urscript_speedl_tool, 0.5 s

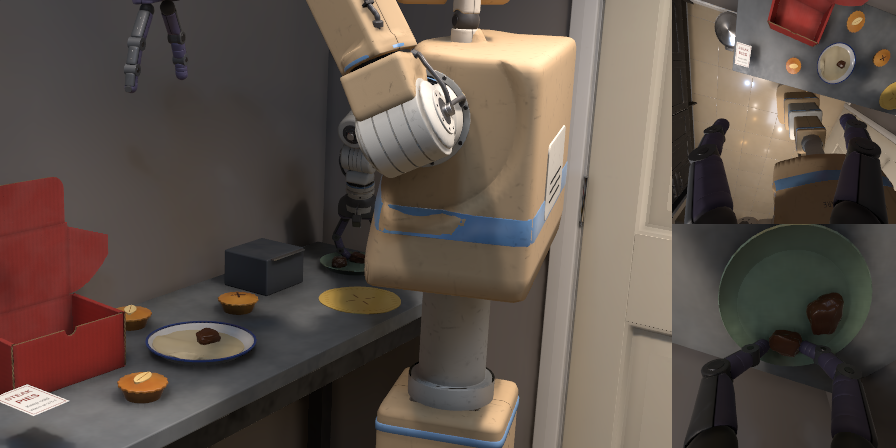R 73 661 2237, 3 97 25, -99 0 14, 34, tips 0 -25 146, 0 25 147. L -233 188 1449, -1 100 0, 30 0 95, 126, tips 0 75 146, 0 -74 147. Base. Camera 681, 1 26 97, 100 -3 0

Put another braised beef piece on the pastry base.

speedl(in_tool([-0.006, 0.000, -0.027, 0.00, 0.00, 0.00]), a=5) # right
rq_move(228) # right
set_thumb([0.000, 0.002, -0.002]) # right
set_index([0.000, -0.002, -0.001]) # right
speedl(in_tool([0.001, 0.000, 0.000, 0.00, 0.00, 0.00]), a=5) # left
rq_move(0) # left
set_thumb([0.000, 0.000, 0.000]) # left
set_index([0.000, 0.000, 0.000]) # left
set_base([0.000, 0.000, 0.000])
